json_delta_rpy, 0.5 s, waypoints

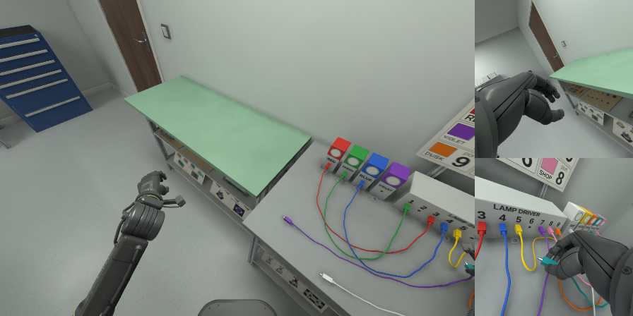R 236 -662 924, 27 -17 -95, 1 -98 18, 7, tips 12 29 104, 21 48 105, 5 50 104, -8 36 47, -18 35 43. L 465 237 1015, 52 -3 -85, -76 -47 -45, 21, tips 12 -23 104, 20 -56 105, 6 -56 105, -8 -34 55, -18 -33 50. Base. Head 0 48. Camera 130 -1 1513, 67 0 -74, 0 -100 0

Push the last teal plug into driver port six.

{"right": {"position": {"x": 9.8, "y": -36.7, "z": -1.0}, "rotation": {"roll": 3.9, "pitch": 0.2, "yaw": -24.0}, "grip": 0.00, "thumb": {"thumb_x": 3.3, "thumb_y": 22.7, "thumb_z": -9.9}, "index": {"index_x": -3.1, "index_y": -12.6, "index_z": -6.1}, "middle": {"middle_x": 0.1, "middle_y": -9.9, "middle_z": -5.0}, "ring": {"ring_x": -0.1, "ring_y": -0.8, "ring_z": 0.6}, "little": {"little_x": 0.2, "little_y": 0.1, "little_z": 0.1}}, "left": {"position": {"x": 0.2, "y": 0.0, "z": -0.2}, "thumb": {"thumb_x": 0.1, "thumb_y": -0.1, "thumb_z": 0.0}, "ring": {"ring_x": 0.0, "ring_y": -0.1, "ring_z": 0.1}, "little": {"little_x": 0.2, "little_y": 0.1, "little_z": -0.2}}}
